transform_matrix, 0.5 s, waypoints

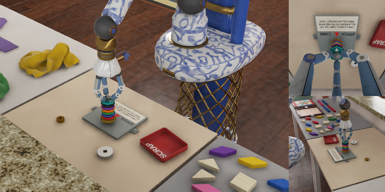R 524 9 125, 1 0 -100, 50 87 1, 26, tips 0 -21 147, 18 10 146, -18 11 146. Base. Camera 1387 925 980, -62 -54 -56, -66 75 2
matrix: -0.868 0.496 0.013 0.524 0.496 0.868 -0.001 0.009 -0.012 0.005 -1.000 0.125; gripper: 0.026; thumb: 0.000 -0.021 0.147; index: 0.018 0.010 0.146; middle: -0.018 0.011 0.146
base: 0.000 0.000 0.000

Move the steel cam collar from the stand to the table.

matrix: -0.868 0.496 0.013 0.524 0.496 0.868 0.000 0.009 -0.012 0.007 -1.000 0.119; gripper: 0.002; thumb: 0.000 -0.012 0.144; index: 0.009 0.004 0.143; middle: -0.009 0.006 0.143
